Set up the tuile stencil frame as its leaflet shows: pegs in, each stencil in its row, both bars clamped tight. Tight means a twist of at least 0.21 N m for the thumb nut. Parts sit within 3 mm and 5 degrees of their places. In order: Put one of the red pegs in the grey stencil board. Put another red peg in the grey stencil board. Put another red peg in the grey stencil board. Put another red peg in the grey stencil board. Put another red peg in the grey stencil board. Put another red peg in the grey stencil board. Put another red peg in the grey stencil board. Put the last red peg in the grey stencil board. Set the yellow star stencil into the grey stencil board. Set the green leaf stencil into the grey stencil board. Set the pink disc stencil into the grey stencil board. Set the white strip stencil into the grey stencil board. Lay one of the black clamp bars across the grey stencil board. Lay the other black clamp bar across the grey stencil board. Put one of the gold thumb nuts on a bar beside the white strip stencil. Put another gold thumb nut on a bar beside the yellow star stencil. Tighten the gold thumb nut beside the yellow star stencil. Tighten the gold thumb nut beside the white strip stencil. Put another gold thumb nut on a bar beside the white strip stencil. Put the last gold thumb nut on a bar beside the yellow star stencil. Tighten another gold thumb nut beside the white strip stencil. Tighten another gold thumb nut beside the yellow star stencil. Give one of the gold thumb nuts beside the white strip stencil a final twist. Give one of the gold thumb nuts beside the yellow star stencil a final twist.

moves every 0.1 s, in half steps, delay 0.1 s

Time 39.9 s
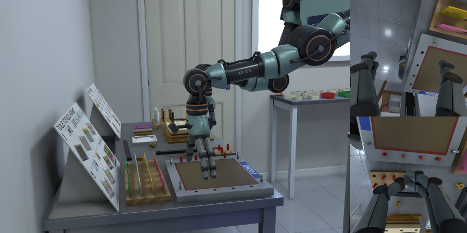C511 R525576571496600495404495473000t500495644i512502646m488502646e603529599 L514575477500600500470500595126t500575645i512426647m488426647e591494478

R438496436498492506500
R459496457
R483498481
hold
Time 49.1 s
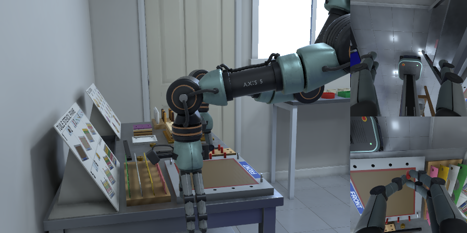C511 R513576493492600494401491485000t500490645i512509647m488501644e597525505 L504575413500600500487500599126t500575645i512426647m488426647e580495400

R496544492498498490500
R498556494498498490500
R500550496
R502536496500500498500
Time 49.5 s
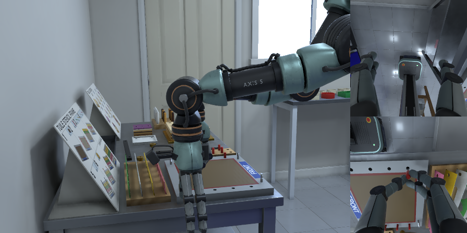C511 R513585491499600493401498484000t500490645i512509647m488501644e593522503 L504575413500600500487500599126t500575645i512426647m488426647e580495400

R502516496
hold
R502498500
hold
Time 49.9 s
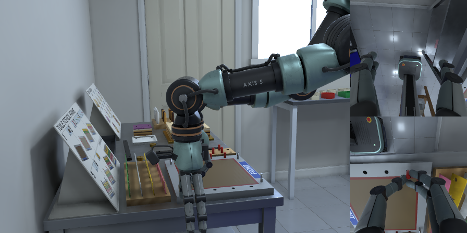C511 R513590491500600493401499484000t500490645i512509647m488501644e592522503 L504575412500600500487500599126t500575645i512426647m488426647e580495400

hold
R502498502
R504500504500502502500
R504504502
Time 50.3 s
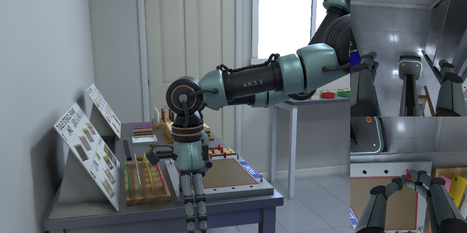C511 R512590492500600493401499484000t500490645i512509647m488501644e592522503 L504575412500600500487500599126t500575645i512426647m488426647e580495400

R504508500
R502508500
R502508500
R502508498
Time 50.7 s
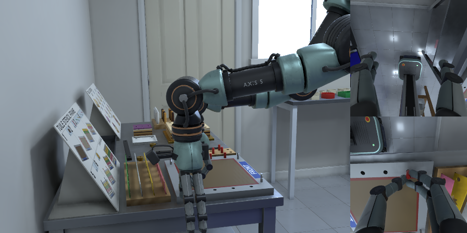C511 R513592492499600493401498485000t500490645i512509647m488501644e592522503 L504575412500600500487500599126t500575645i512426647m488426647e580495400

R502510498
R502510498
R504510500
R504508500
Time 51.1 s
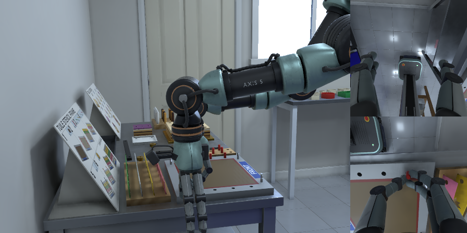C511 R513595492499600493401498485000t500490645i512509647m488501644e592522503 L504575412500600500487500599126t500575645i512426647m488426647e580495400

R502506500
hold
hold
Rt500505498i500491496
Rt500502500i500496499
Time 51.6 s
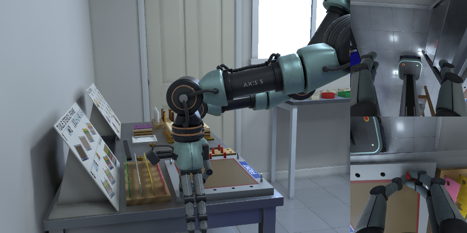C511 R513596492499600493401498485000t500490645i512508646m488501644e591522503 L504575412500600500487500599126t500575645i512426647m488426647e580495400

Rt500499500i500501500m500501500
Rt500498500i500502500m500502500
Rt500497499i500503499m500504500
Rt500496500i500504500m500505501
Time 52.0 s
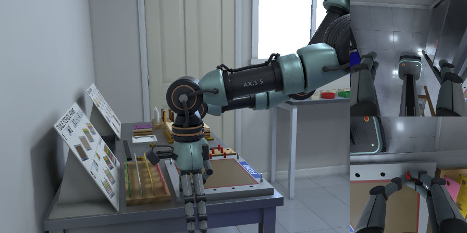C511 R513596492499600493401498485001t500488645i512510647m488502644e591522503 L504575412500600500487500599126t500575645i512426647m488426647e580495400

Rt500494500i500506500m500510501
Rt500496501m500510502
Ri500503500m500509502
hold
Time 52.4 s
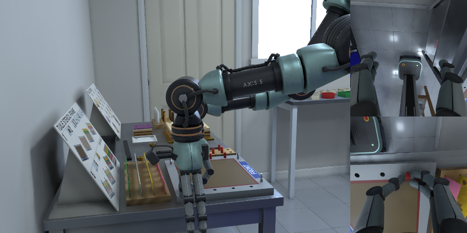C511 R512596492499600493401498485013t500483645i512515647m488511645e591522503 L504575412500600500487500599126t500575645i512426647m488426647e580495400

R502496498
R502480498
R502460500m500501500
R506442508
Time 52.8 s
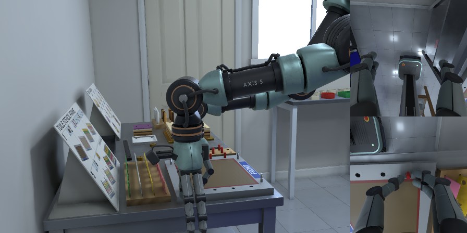C511 R512595492499600493401498485016t500482646i512516647m488515647e591522503 L504575412500600500487500599126t500575645i512426647m488426647e580495400

R509434520
R514446545502500500500
R522468571
R529486599502498498500
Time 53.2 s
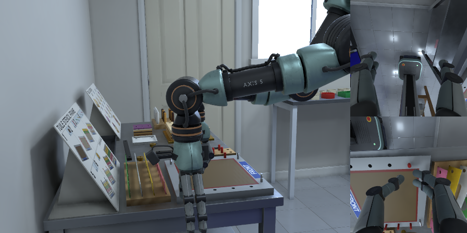C511 R514583496499600494401498485017t500482646i512517647m488516647e594523507 L504575412500600500487500599126t500575645i512426647m488426647e580495400

R532494619502498498500
R536498627
R536496627502500500500
R538496629504500500500
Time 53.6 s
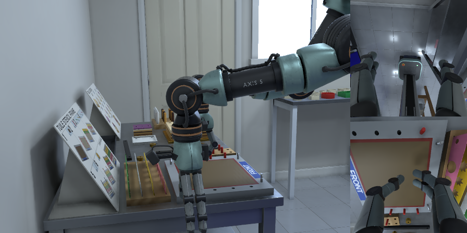C511 R520582519500600495401499484017t500482646i512517647m488516647e600522525 L504575413500600500487500599126t500575645i512426647m488426647e580495400

R536496623
R536498625502500500500
R536498625502500500500
R536498627504500500500
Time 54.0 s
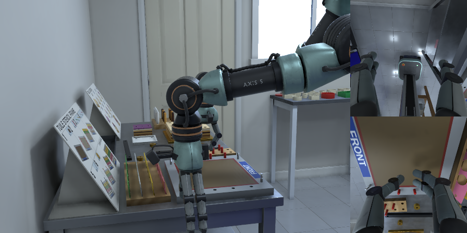C511 R527582546499600497401499484017t500482646i512517647m488516647e607516545 L504575413500600500487500599126t500575645i512426647m488426647e580495400

R536496627
R536496621502500500500
R536496619
R527498595504498500500
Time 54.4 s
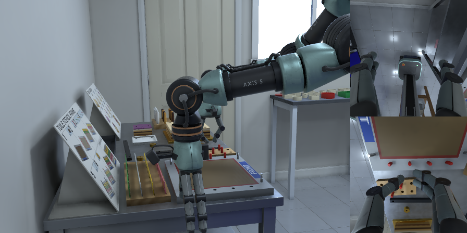C511 R534582573500600498401499484017t500482646i512517647m488516647e611505559 L504575413500600500487500599126t500575645i512426647m488426647e580494400

R520498563
R511496530502500500500
hold
hold
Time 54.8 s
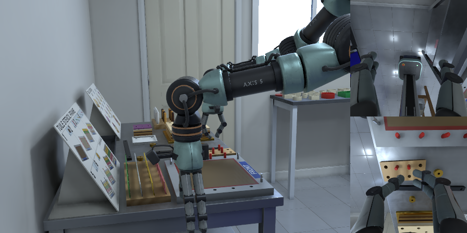C511 R538582588500600499401500483017t500482646i512517647m488516647e611501563 L504575413500600500487500599126t500575645i512426647m488426647e580494400

hold
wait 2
R504498498
hold
hold
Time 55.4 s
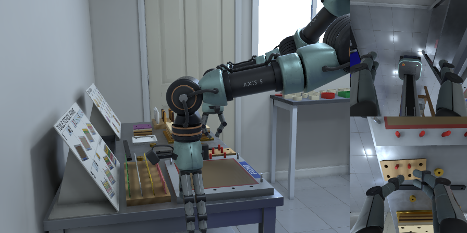C511 R538582588500600500401500484017t500482646i512517647m488516647e611501563 L504575413500600500487500599126t500575645i512426647m488426647e580494400

R504510496
R504526496
R502546496
R500556498
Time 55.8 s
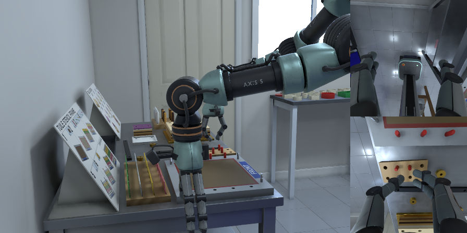C511 R538586588500600500401500484017t500482646i512517647m488516647e610502562 L504575413500600500487500599126t500575645i512426647m488426647e580495400

R502552496
R502538496
R504516498502498500500
hold
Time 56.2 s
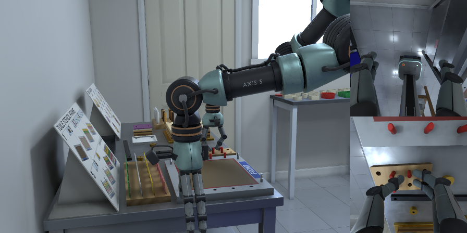C511 R538596588500600500401500483017t500482646i512517647m488516647e605506556 L504575413500600500487500599126t500575645i512426647m488426647e580494400

R504496500
hold
hold
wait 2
Rt500505500i500495500m500495500
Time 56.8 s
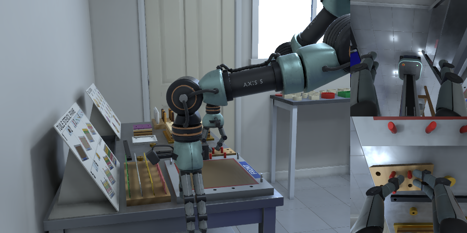C511 R538596588500600500401500483017t500482646i512517647m488516647e605506555 L504575413500600500487500599126t500575645i512426647m488426647e580495400

R502496498
R502496498t500505500i500495500m500495500
Rt500505500i500495500m500495500
Rt500505500i500495500m500495500
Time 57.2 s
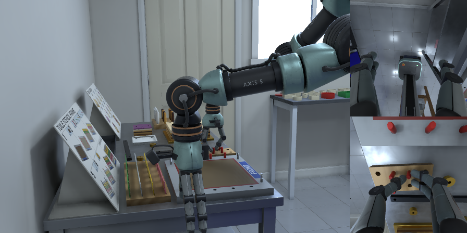C511 R538596588500600500401500483007t500487646i512512647m488511647e604506555 L504575413500600500487500599126t500575645i512426647m488426647e580495400

Rt500505500i500497500m500495500
Rt500500499i500500499m500495500
Rt500504498i500495498m500498499
R502486498t500507497i500492497m500497498
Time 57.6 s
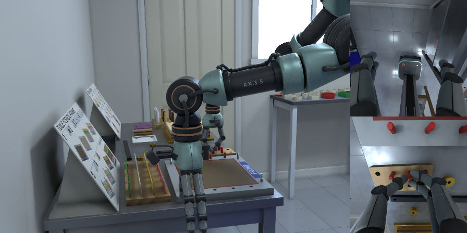C511 R538596588500600500401500483002t500490646i512512647m488506647e604506555 L504575413500600500487500599126t500575645i512426647m488426647e580495400

R502468498t500510496i500490496m500496497
R504444498
R504422496i500489496m500497499
R503416484
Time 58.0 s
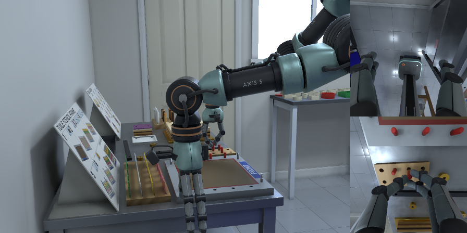C511 R538588588500600500401500483000t500492645i512511647m488503644e608505559 L504575413500600500487500599126t500575645i512426647m488426647e580495400

R499428466m500498499
R496456440498502500500
R493478414496502500500
R490492392
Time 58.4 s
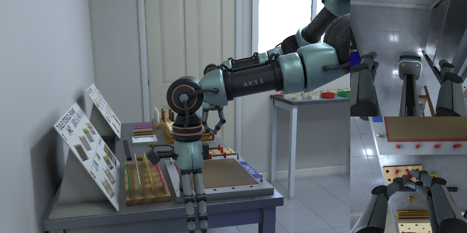C511 R537576579500600500401500484000t500492645i512511647m488502644e614500565 L504575413500600500487500599126t500575645i512426647m488426647e580494400

R488496378496500500500
R488496370
R488496372
R486498369496500500500
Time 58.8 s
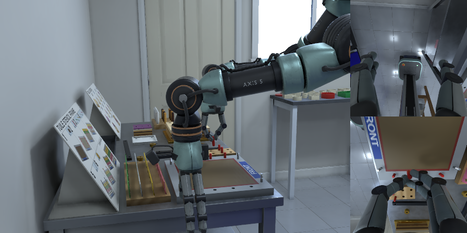C511 R534576554500600498401500484000t500492645i512511647m488502644e614508558 L504575412500600500487500599126t500575645i512426647m488426647e580494400

R488498374
R488498372496500500500
R488498370
R488498374498500500500
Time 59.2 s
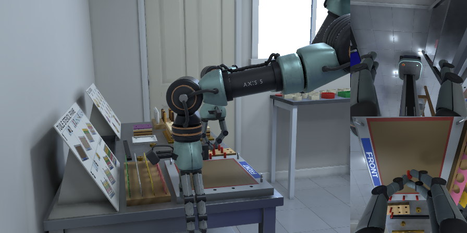C511 R531576527500600496401499484000t500492645i512511647m488502644e611520540 L504575413500600500487500599126t500575645i512426647m488426647e580494400

R486496373
R488500384498500502500
R491504402
R497520426498500500500t500507497i500488495
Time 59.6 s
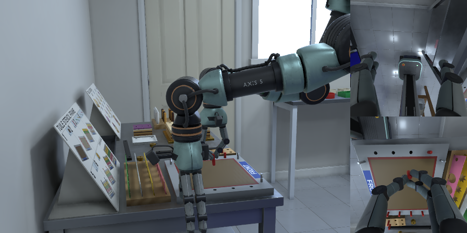C511 R528576502500600494401499484000t500492645i512511647m488502644e607527517 L504575412500600500487500599126t500575645i512426647m488426647e580494400

R498542454
R501556478
R502554492
R502536498
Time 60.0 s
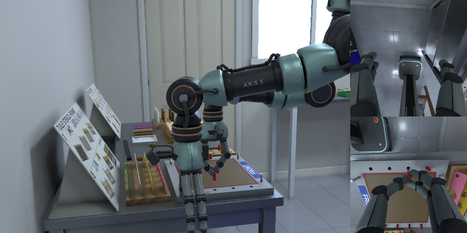C511 R527585493500600494401499484000t500492645i512511647m488502644e606528506 L504575412500600500487500599126t500575645i512426647m488426647e580495400

R502516500
hold
hold
hold
hold
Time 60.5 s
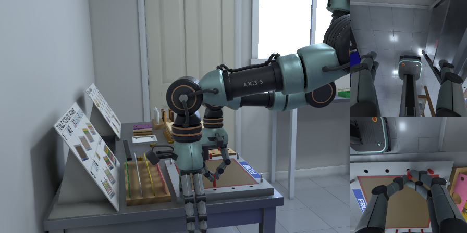C511 R527589493500600494401499484000t500492645i512511647m488502644e607528506 L504575412500600500487500599126t500575645i512426647m488426647e580495400

hold
R502498502
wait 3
R502500498500500504500
R506502498498500510500
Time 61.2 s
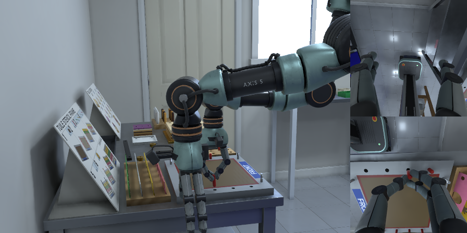C511 R527589494500600494401499484000t500492645i512511647m488502644e607528506 L504575412500600500487500599126t500575645i512426647m488426647e580495400

R510506498498500514500
R508508500498502512500
R506510500
R502510500
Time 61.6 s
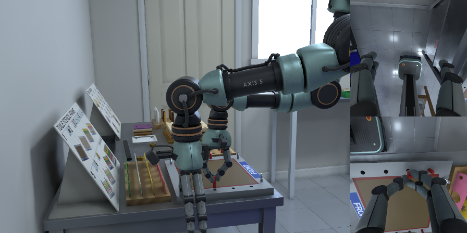C511 R528591494492599492402491484000t500492645i512511647m488502644e612530507 L504575412500600500487500599126t500575645i512426647m488426647e580495400

R502512498
R502510498
R502508498
R502510500t500506497i500487494
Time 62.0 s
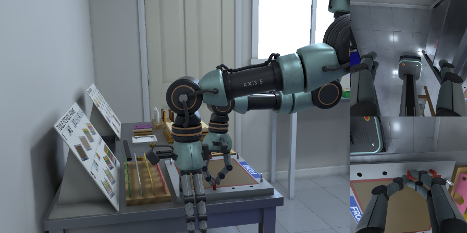C511 R528593494492599492402491485000t500492645i512511647m488502644e612530507 L504575412500600500487500599126t500575645i512426647m488426647e580494400

R502510500
R502510498
R502506498
hold
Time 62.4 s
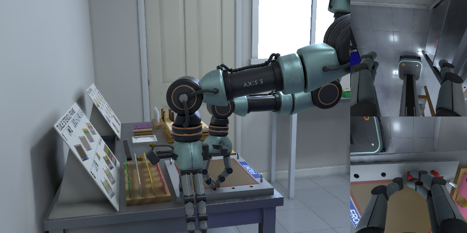C511 R528596494492599492402491485000t500492645i512510647m488502644e612530507 L504575412500600500487500599126t500575645i512426647m488426647e580495400

hold
Rt500505499i500492497
Rt500501500i500497499m500499500
Rt500499500i500501500m500501500
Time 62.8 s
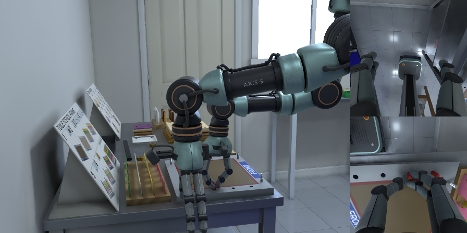C511 R528596494492599492402490485000t500492645i512510647m488502644e612530507 L504575412500600500487500599126t500575645i512426647m488426647e580494400

Rt500498500i500502500m500503500
Rt500497500i500503500m500504500
Rt500495500i500504500m500506501
Rt500493500i500505500m500510502
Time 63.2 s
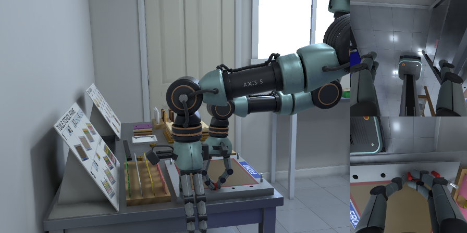C511 R528596494492599492402491485003t500489645i512513647m488505644e612530507 L504575412500600500487500599126t500575645i512426647m488426647e580494400

Rt500495500i500503500m500509502
Rt500497500m500507501
Rm500504501
R502494500
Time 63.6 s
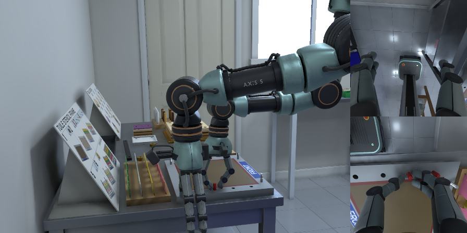C511 R528596494492599492402491485015t500483645i512517647m488514646e612530507 L504575412500600500487500599126t500575645i512426647m488426647e580495400

R502478500
R502458502m500501500
R504440508
R505434520
